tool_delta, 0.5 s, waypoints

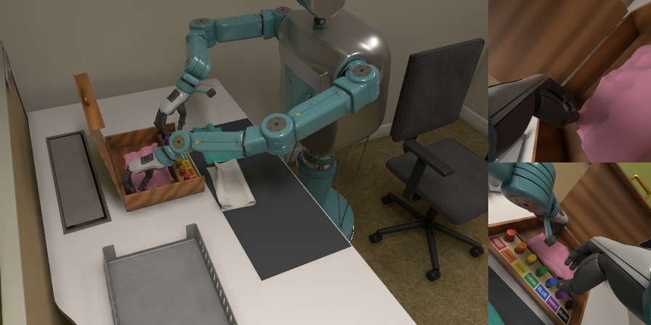R -192 822 1118, -1 100 1, -83 0 -56, 34, tips 15 23 125, 21 72 125, 4 71 125. L -288 922 942, -25 97 -9, 93 26 26, 10, tips 15 -34 125, 21 -59 125, 4 -60 126. Base. Camera 955, 3 65 76, 100 -5 0

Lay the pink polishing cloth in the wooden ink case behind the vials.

R500500500t500500500i500500500m500500500 L500500501505501500499t500500500i500500500m500500500 B500501500
